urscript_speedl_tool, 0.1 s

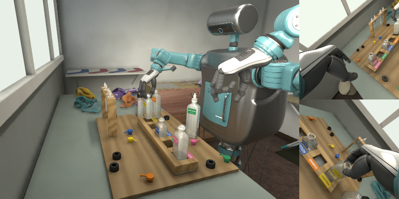R -4 258 950, 0 100 0, -82 0 -57, 17, tips 15 30 124, 24 62 125, 6 62 125. L 212 136 495, -1 98 21, 100 0 3, 25, tips 15 -19 124, 15 -74 125, 7 -44 74. Base. Camera 447, 0 28 96, 100 -2 0

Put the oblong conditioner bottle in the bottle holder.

speedl(in_tool([-0.004, -0.010, 0.033, -0.11, 0.06, 0.28]), a=5) # right
rq_move(248) # right
set_thumb([0.000, 0.000, 0.000]) # right
set_index([0.000, 0.000, 0.000]) # right
set_middle([0.000, 0.000, 0.000]) # right
speedl(in_tool([0.000, 0.000, 0.000, 0.00, 0.00, 0.00]), a=5) # left
rq_move(188) # left
set_thumb([0.000, 0.000, 0.000]) # left
set_index([0.000, 0.000, 0.000]) # left
set_middle([0.000, 0.000, 0.000]) # left
set_base([0.000, 0.000, 0.00])
